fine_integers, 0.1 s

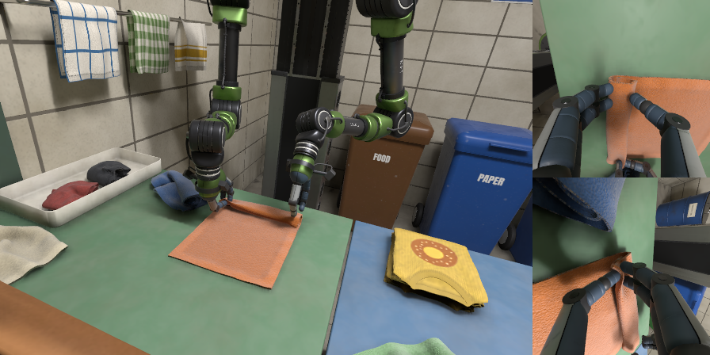R 337 -88 836, -66 0 -76, -76 0 66, 0, tips 0 -10 146, 12 7 148, -12 7 148. L 311 117 855, 5 0 -100, 100 0 5, 22, tips 0 20 145, 12 -19 147, -12 -19 146. Base. Camera 1011 264 1273, -86 -29 -43, -36 93 8
33690,-8822,83620,18058,-18069,-6744,0,0,-999,14568,1151,690,14801,-1152,711,14812,31091,11714,85470,21962,22027,537,2214,0,2031,14538,1151,-1911,14658,-1151,-1875,14641,0,0,0

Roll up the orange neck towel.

33668,-8823,83625,18058,-18073,-6740,18,0,231,14057,1151,-517,14258,-1152,-433,14294,29977,11769,84569,21437,21506,1557,3069,0,2430,14530,1151,-2345,14655,-1152,-2369,14637,22,1,0
